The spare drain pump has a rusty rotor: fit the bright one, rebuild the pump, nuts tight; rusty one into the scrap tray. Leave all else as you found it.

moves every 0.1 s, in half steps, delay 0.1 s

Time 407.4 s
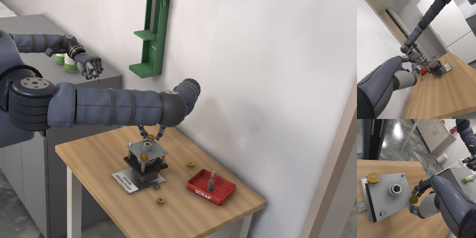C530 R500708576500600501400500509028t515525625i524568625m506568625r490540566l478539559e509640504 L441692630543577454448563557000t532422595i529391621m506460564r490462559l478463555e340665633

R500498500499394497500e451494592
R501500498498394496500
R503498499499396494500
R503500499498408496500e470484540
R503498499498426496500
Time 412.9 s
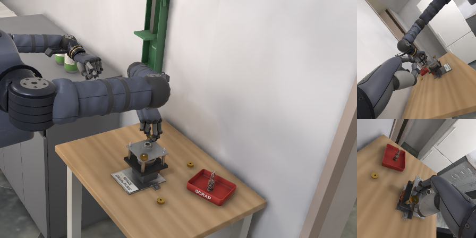C530 R500708576501600500553500415017t514531624i524563625m506564625r490542556l478542551e499639523 L440692630543577454448564557000t532422595i529391621m506460564r490462559l478463555e340665633

R503500499500434500500t500498500i500502500m500502500
R502500501500408500500t500497500i500504500m500504500e525464464
R498500499499398502500i500503500
R498500496499396502500t499498500m500502500e529464447
R499500497500396500500
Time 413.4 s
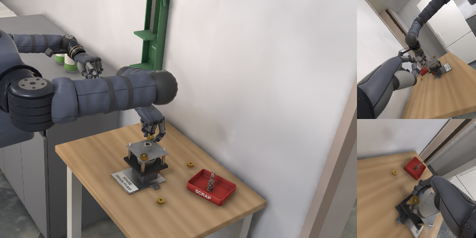C530 R500709577500600500593500464025t515527624i525566625m506567625r490542556l478542551e504632516 L440692630543577453448564557000t532422595i529391621m506460564r490462559l478463555e340666633

R498498499500396500500t500499500i500501500r500498503l500500502e529468430
R500500500500398500500r500497503l501498505
R500500500502398501500r500497503e523476421
R501500498502396501500r500500505l500499503
R501498498500398500500r500500504l500500502e512474430
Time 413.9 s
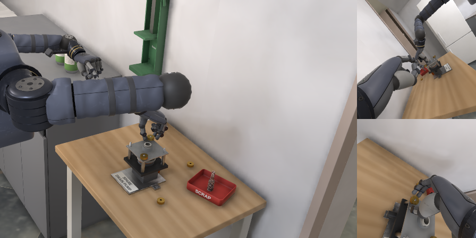C530 R500709576500600500576500566027t514526624i524567625m506568625r490539560l479540555e512623492 L441692630543577454448564557000t532422595i529391621m506460564r490462559l478463555e340665633

R501500498500404500500l500500502
R500500500501412503500r500500502e492448490
R502498504502436501500r500500502l500500502
R504496505502464501500
R501498503502478501500i499501500r500500502l500499501
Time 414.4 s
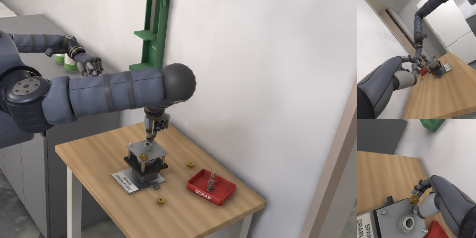C530 R500709576501600500512500599027t515526624i524567625m506568625r490540564l478540558e511613489 L441692630543577454447564557000t532422595i529391621m506460564r490462559l478463555e340666633

R500498500500478500500r500501501e483464532
R503500499500480500500e485470529
R504498501501480498500l501500501e498498506
R502500501500480500500l501500501e515532479
R498502499500478500500
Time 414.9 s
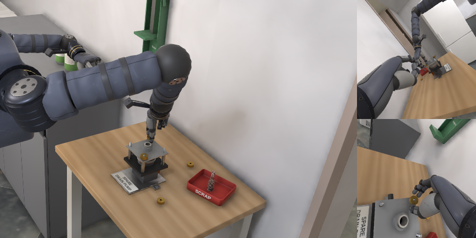C530 R500708576501600500489500599028t515526624i524568625m506568625r490540566l479539559e509609493 L440692630543577454448564557000t532422595i529391621m506460564r490462559l478463555e340665633

R501500498500478500500
R501500498500470500500t501500500
R500500500500454500500
R500500500500440500500e508574488
R501500498500428500500i500500501
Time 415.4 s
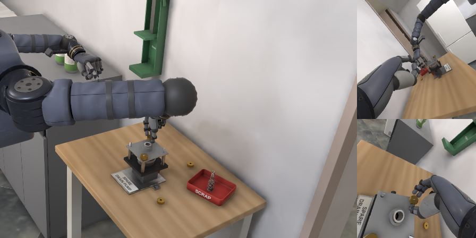C530 R500708576500600500458500591028t515525624i523568625m506568625r490540566l479539560e514628484 L440692630543577454448564557000t532422595i529391621m506460564r490462559l478463555e340665633

R500500500500412500500
R500502500500400500500e487542569
R499502502500396500500
R499500502501396498500
R498500499499394497500e463508603
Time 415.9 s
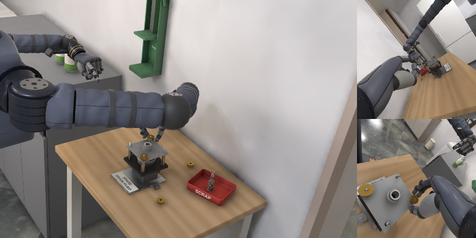C530 R500708576500600500406500535028t515525624i524569626m506568625r490540566l479539560e511638497 L441692630543577454447563557000t532422595i529391621m506460564r490462559l478463555e340666633

R498500499498394499500
R500500500499394497500
R500500500498394496500e450492580
R501500498498396496500
R503498499498402496500
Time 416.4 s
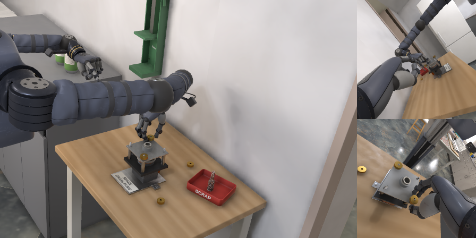C530 R500709576499600501425500434028t515525624i523568626m506568625r490540566l479539560e498639525 L441692630543577454448564557000t532422595i529391621m506460564r490462559l478463555e340666633

R503498499498422496500e478486528
R503498499499442497500
R503500499501452498500
R500502500500454500500e500508500
R500500500498470499500e502522494
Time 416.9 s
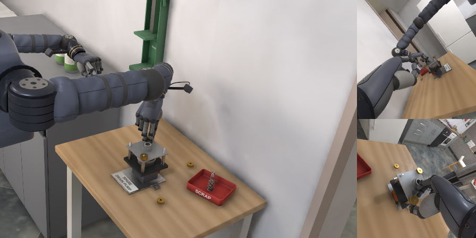C530 R500708576500600500479500402028t515525624i523568626m506568625r490540566l479539560e495637528 L440692630543577454448564557000t532422595i529391621m506460564r490462559l478463555e340666633

hold
hold
hold
Rt500502500i500496500m500498500
R500500500500504500500t500505500i500494500m500496500
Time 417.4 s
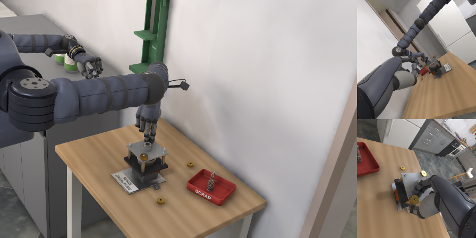C530 R500708576500600500488500401028t515525624i523568626m506568625r490540566l479539560e495639528 L440692630543577454448564557000t532422595i529391621m506460564r490462559l478463555e340666633

R500500500500510500500i500494499m500496500
R501500498500520500500t500504500m500495500
R501500498501554498500t500502499i500497499m500499499
R500500500500588500500t501509497i499494498m500496498r500500498l500500498
R500500500502602501500t502515496i499492498m500495498r500500497e522514469
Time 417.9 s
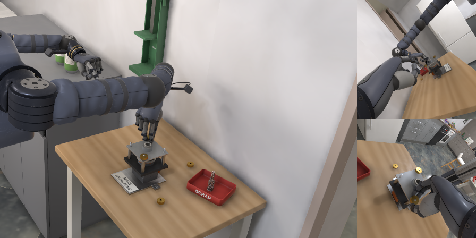C530 R500708576501600500458500409020t515529624i524564625m506564625r490540566l479539560e495641527 L440692630543577454448564557000t532422595i529391621m506460564r490462559l478463555e340666633

R500500500502604501500t502514496m500494498l501500497
R500498500500604500500i498491498r500500497
R498500499500604500500r500500497l501500498e545510421
R498500499502604501500l500500498
R500500500502604501500r500500497l500500498e542502397
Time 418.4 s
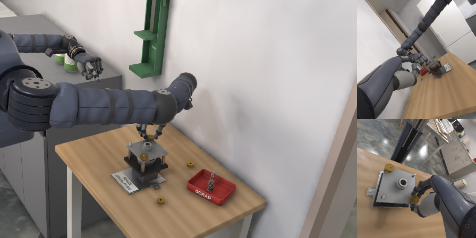C530 R500709576500600500400500494018t515531624i524563626m506563625r490540561l479539556e507645507 L441692630543577454448564557000t532422595i529391621m506460564r490462559l478463555e340665633

R500500500500604500500
R501498503500604500500r500501497l500501498e527492402
R501498503503606499500t502515496i498490497m500494498l500501498
R502498501503602499500t501513496i498491497m500495498r500501498l500501498e516458424
R502498501502584501500r499501498l500501498
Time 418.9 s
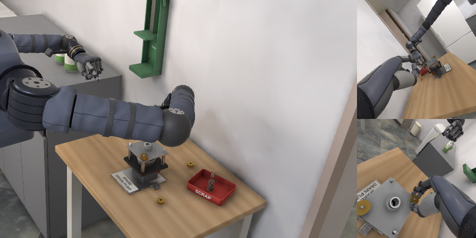C530 R500709576501600500440501580017t516531624i524563626m506563625r490541558l479541552e514641483 L440692630543577454448564557000t532422595i529391621m506460564r490462559l478463555e340666633

R501500503502566501500t501515496i498490497m500494498
R501498503500558500500t502517494i498489496m500493497r499501499l500501499
R502498501500556500500t502514495i499491497m500495498r500502499e500450500
R502500501500556500500t502513496i499492497m500496498
R501498503500554500500t501513496
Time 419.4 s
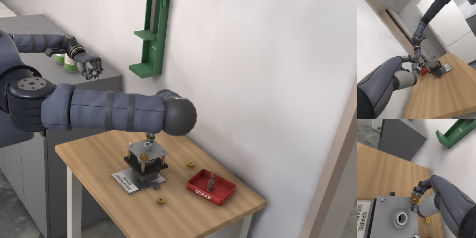C530 R500709576500600500492500600017t516531624i525562625m506563625r490543556l478542551e514629479 L440692630543577454448564557000t532422595i529391621m506460564r490462559l478463555e340665633

R499498502500552500500e501502503
R500500500500558500500t501514496i498492498
R502498501500574500500t502514496
R502498501500588500500t502513496e497530532
R502498501501598498500t503514496m500495498
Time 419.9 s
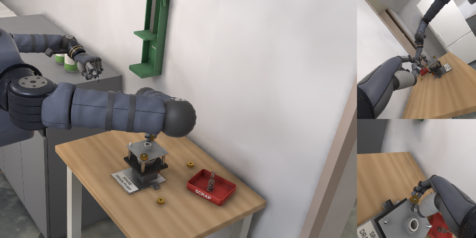C530 R500709576500600500553501585017t515531624i524563626m506563625r490543556l478542551e514635483 L440692630543577454448564557000t532422595i529391621m506460564r490462559l478463555e340665633

R502498501501604498500t503516495i498490497m500494498e488524574
R503498502500606500500t503518494i498489496m500493497
R502498501500606500500t502520493e476522588
R502498501500606500500
R502498501497604501500e466524581
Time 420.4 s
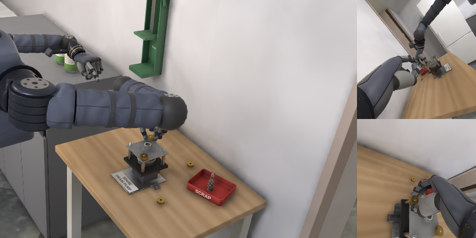C530 R500709576500600501600500503017t515530624i525561625m506562624r490543556l478542551e509642504 L440692630543577454448564557000t532422595i529391621m506460564r490462559l478463555e340666633

R502500501497604501500e465494578
R501500498499606502500e464466580
R501498498500606500500e465478568
R501498498499598502500e469486552
R501498498499562502500t504519494
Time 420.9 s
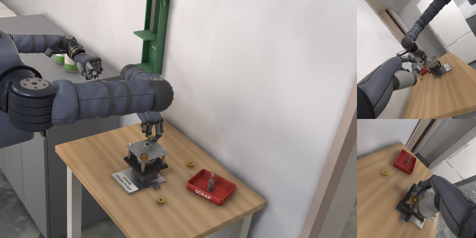C530 R500709576500600500559500419017t515531624i525562625m506563624r490543556l478542551e499639522 L440692630543577454448564557000t532422595i529391621m506460564r490462559l478463555e340666633

hold
Rt505516495i497491497m500494498
R501498498500500500500t504513496i498492498m500496499
hold
R500498500500498500500t502510497i499494498m500497499
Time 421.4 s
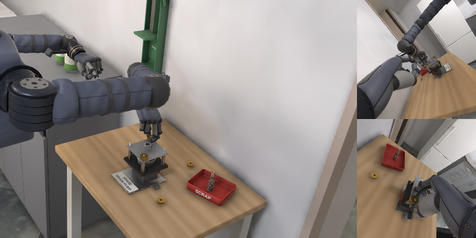C530 R500709576500600500551500414017t516530624i524562625m506563625r490543556l478542551e498639523 L440692630543577454448564557000t532422595i529391621m506460564r490462559l478463555e340666633

R501500498500488500500t500503499i499498499m500499499
R501500498500474500500t500499500i499500500m500501500e507484490
R502500501500442500500t500498500i500502500m500502500
R500500500502412501500t500497500i500503500m500503500
R498500499502398501500i500503500m500503500e532462454
